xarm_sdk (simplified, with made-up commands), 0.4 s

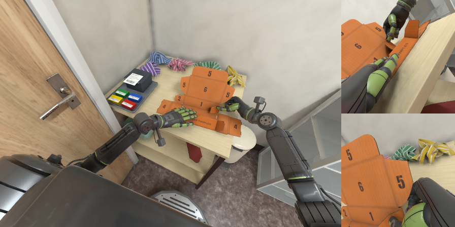R 593 -47 847, 0 88 -47, 100 0 0, 6, tips 15 32 122, 16 62 124, 6 43 69, -10 41 60, -21 40 55. L 447 108 770, 28 -23 -93, -70 61 -36, 29, tips 56 -104 74, 27 -143 97, 4 -153 102, -18 -145 97, -40 -123 85. Base. Camera 90 26 1335, 59 22 -78, 35 -94 0
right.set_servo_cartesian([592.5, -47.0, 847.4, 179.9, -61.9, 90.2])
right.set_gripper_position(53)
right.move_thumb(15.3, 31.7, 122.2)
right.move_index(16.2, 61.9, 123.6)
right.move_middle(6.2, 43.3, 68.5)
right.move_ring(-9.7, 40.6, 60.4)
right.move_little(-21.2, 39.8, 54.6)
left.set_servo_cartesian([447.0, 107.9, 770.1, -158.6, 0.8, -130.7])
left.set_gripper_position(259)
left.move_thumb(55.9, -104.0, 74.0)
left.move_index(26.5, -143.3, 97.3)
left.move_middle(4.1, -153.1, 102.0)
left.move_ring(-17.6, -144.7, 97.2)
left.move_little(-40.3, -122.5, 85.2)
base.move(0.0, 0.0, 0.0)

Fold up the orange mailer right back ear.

right.set_servo_cartesian([593.5, -33.2, 843.5, 180.0, -61.8, 90.1])
right.set_gripper_position(0)
right.move_thumb(16.3, 38.2, 120.8)
right.move_index(16.9, 55.2, 121.9)
right.move_middle(6.2, 43.4, 64.6)
right.move_ring(-9.7, 41.5, 57.6)
right.move_little(-21.2, 40.8, 52.6)
left.set_servo_cartesian([441.1, 107.5, 753.4, -163.1, 0.5, -132.1])
left.set_gripper_position(128)
left.move_thumb(55.5, -104.4, 73.3)
left.move_index(28.5, -136.5, 104.2)
left.move_middle(9.7, -138.5, 115.6)
left.move_ring(-17.7, -144.6, 97.3)
left.move_little(-40.3, -123.1, 84.6)
base.move(0.0, 0.1, 0.0)
